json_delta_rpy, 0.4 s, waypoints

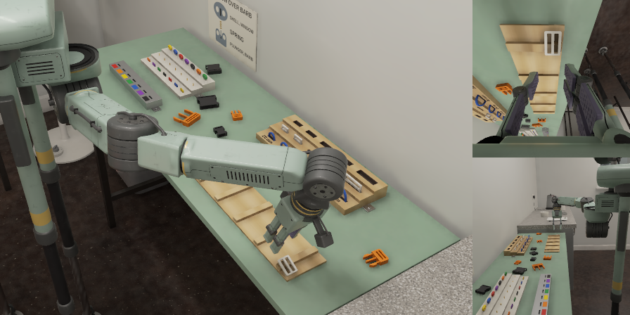R 599 -447 82, -12 38 -92, -95 -30 0, 41. Base. Camera 295 -1221 901, 20 77 -60, 97 -25 0

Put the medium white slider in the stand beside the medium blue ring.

{"arm": {"position": {"x": -0.1, "y": 0.9, "z": 0.7}}, "base": {"forward": 7.1, "left": -28.3, "turn_left": 0.0}}
